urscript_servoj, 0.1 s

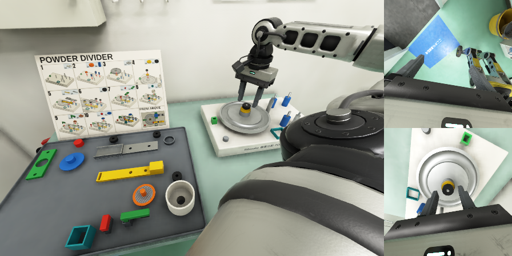R joints 63 110 -62 105 -81 90 91, 267 -538 137, 0 0 -100, 100 -5 0, 48. L joints 73 117 -54 128 -71 101 -165, 215 440 198, 0 0 -100, 0 -100 0, 110. Torso joints 443. Base. Head -47 42. Camera 97 -61 422, 51 -55 -67, -73 -68 0
servoj([1.0923, 1.9121, -1.0753, 1.8409, -1.4105, 1.5708, 1.5876]) # right
rq_move(145) # right
servoj([1.2663, 2.0406, -0.9355, 2.2282, -1.2383, 1.7668, -2.8771]) # left
rq_move(0) # left
set_torso([0.443])
set_base([0.000, 0.000, 0.0000])
set_head([-0.8227, 0.7320])

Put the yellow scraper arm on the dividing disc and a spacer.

servoj([1.0994, 1.8961, -1.0154, 1.8673, -1.4000, 1.6304, 1.6023]) # right
set_base([0.000, 0.000, 0.0003])
